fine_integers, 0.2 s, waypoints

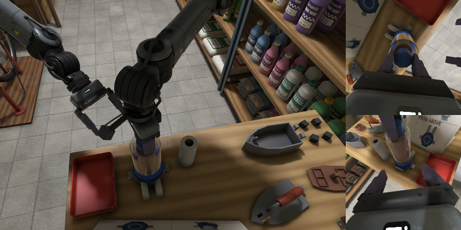R 260 -164 176, 65 49 -58, 60 -80 0, 94. L 371 -74 206, 0 0 -100, -95 -30 0, 47. Base. Camera 670 -84 710, -58 17 -79, 23 97 4
25996,-16433,17560,-24292,-8119,-12493,9400,37115,-7406,20588,25328,-18540,-25,4689,0,0,0

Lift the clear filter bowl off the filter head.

25984,-16429,17572,-24292,-8119,-12491,9400,37192,-7370,20891,26548,-16760,-4,3681,-2,2,1
